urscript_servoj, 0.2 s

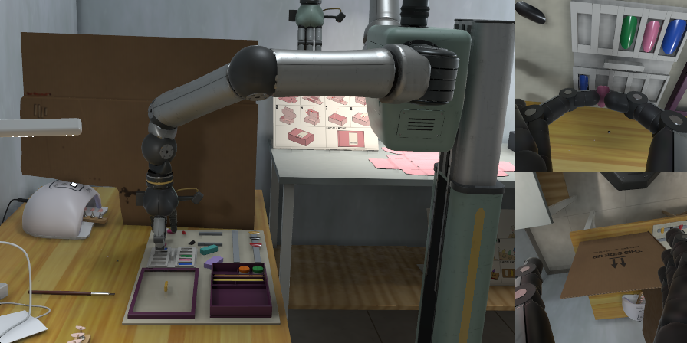R joints 10 135 43 139 -72 65 75, 279 -251 433, 0 0 -100, 0 100 0, 126, tips 0 -75 145, 23 74 147, 0 74 147, -23 74 147. L joints 93 20 -118 72 -63 12 58, 617 158 30, 0 -4 -100, -9 100 -4, 4, tips 0 12 128, 23 -91 137, 0 -9 130, -23 -91 138. Torso joints 681. Base. Camera 385 1426 565, 1 -96 -27, -100 -2 3
servoj([0.1691, 2.3572, 0.7431, 2.4185, -1.2557, 1.1370, 1.3107]) # right
rq_move(0) # right
set_thumb([0.000, -0.075, 0.145]) # right
set_index([0.023, 0.074, 0.147]) # right
set_middle([0.000, 0.074, 0.147]) # right
set_ring([-0.023, 0.074, 0.147]) # right
servoj([1.6273, 0.3566, -2.0580, 1.2505, -1.1069, 0.2160, 1.0202]) # left
rq_move(247) # left
set_thumb([0.000, 0.012, 0.128]) # left
set_index([0.023, -0.091, 0.137]) # left
set_middle([0.000, -0.009, 0.130]) # left
set_ring([-0.023, -0.091, 0.138]) # left
set_torso([0.681])
set_base([0.000, 0.000, 0.0000])

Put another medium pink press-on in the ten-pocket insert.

servoj([0.1678, 2.3576, 0.7424, 2.4175, -1.2554, 1.1361, 1.3101]) # right
servoj([1.6101, 0.3428, -2.0634, 1.2251, -1.0984, 0.2202, 1.0041]) # left
rq_move(254) # left
set_thumb([0.000, 0.011, 0.128]) # left
set_middle([0.000, -0.007, 0.129]) # left
set_ring([-0.023, -0.092, 0.137]) # left
set_base([0.000, 0.000, -0.0003])
